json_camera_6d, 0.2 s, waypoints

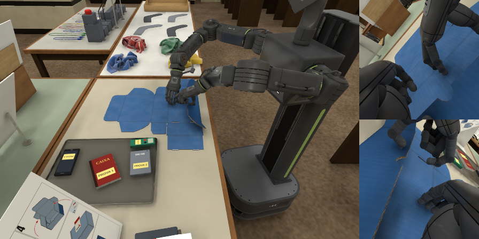R -20 -109 1094, -3 77 64, -25 61 -75, 76, tips 12 -5 104, 18 83 105, 2 85 105, -10 84 102, -24 84 88. L 23 -70 1005, -16 79 59, 99 16 5, 26, tips 15 -12 90, 13 -66 91, 5 -37 62, -8 -34 56, -18 -33 50. Base. Camera 642, 1 -76 -65
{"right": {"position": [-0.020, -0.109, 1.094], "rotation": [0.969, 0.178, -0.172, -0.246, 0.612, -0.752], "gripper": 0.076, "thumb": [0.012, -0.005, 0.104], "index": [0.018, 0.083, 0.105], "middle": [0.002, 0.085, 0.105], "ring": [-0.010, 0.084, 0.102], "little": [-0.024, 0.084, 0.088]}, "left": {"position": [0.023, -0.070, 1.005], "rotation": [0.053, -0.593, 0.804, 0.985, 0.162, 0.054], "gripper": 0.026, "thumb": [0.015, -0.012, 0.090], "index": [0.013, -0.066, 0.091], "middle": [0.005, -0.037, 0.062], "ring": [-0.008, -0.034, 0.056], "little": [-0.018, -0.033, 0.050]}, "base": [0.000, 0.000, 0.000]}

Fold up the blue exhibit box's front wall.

{"right": {"position": [-0.021, -0.097, 1.104], "rotation": [0.969, 0.166, -0.180, -0.245, 0.607, -0.756], "gripper": 0.062, "thumb": [0.016, 0.008, 0.106], "index": [0.018, 0.083, 0.105], "middle": [0.005, 0.081, 0.106], "ring": [-0.010, 0.084, 0.102], "little": [-0.024, 0.084, 0.088]}, "left": {"position": [0.030, -0.075, 1.002], "rotation": [0.051, -0.592, 0.804, 0.985, 0.165, 0.059], "gripper": 0.025, "thumb": [0.016, -0.013, 0.090], "index": [0.013, -0.066, 0.092], "middle": [0.005, -0.036, 0.063], "ring": [-0.008, -0.034, 0.055], "little": [-0.018, -0.033, 0.050]}, "base": [0.000, -0.001, 0.000]}
